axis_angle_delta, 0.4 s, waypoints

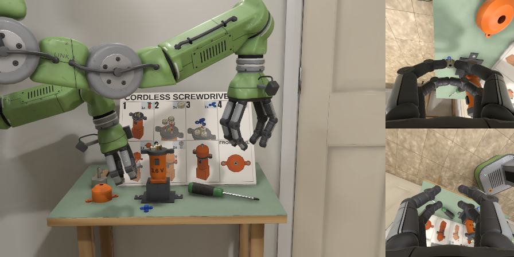R 488 -435 210, 0 0 -100, -88 48 0, 33, tips 18 -24 147, 18 24 147, -18 24 147, -18 -24 147. L 419 -132 80, 20 -21 -96, 75 66 1, 11, tips 18 14 131, 18 -13 131, -18 -6 129, -18 6 129. Base. Camera -253 -808 418, 80 56 -21, 57 -82 -1

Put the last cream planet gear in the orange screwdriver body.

right position: 0.0 0.0 0.0; gripper: 3.3; thumb: 0.0 0.0 0.0; index: 0.0 0.0 0.1; middle: 0.0 0.0 0.1; ring: 0.0 0.0 0.0
left position: 4.0 -1.7 7.6; rotation: 0.03 0.04 -1.00 17.3; gripper: 0.0; thumb: 0.0 -0.5 -0.3; index: 0.0 0.8 -0.5; middle: 0.0 0.7 -0.4; ring: 0.0 -0.7 -0.4
base: 0.0 0.0 0.0
